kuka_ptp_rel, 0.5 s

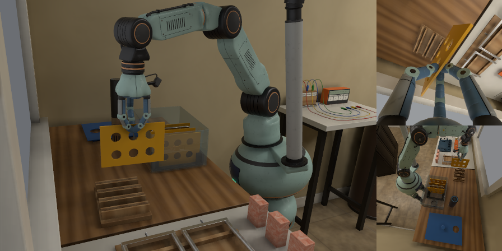R joints -40 27 67 -6 79 -65, 442 353 248, 1 1 -100, -26 97 1, 0, tips 0 -9 146, 5 5 146, -5 5 146. Torso joints 252. Base. Camera 384 1204 553, -10 -94 -33, -99 10 4

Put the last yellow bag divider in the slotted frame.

PTP_REL {A1 7.71, A2 -15.71, A3 17.62, A4 1.09, A5 -3.72, A6 -7.68}
GRIP(41.6)
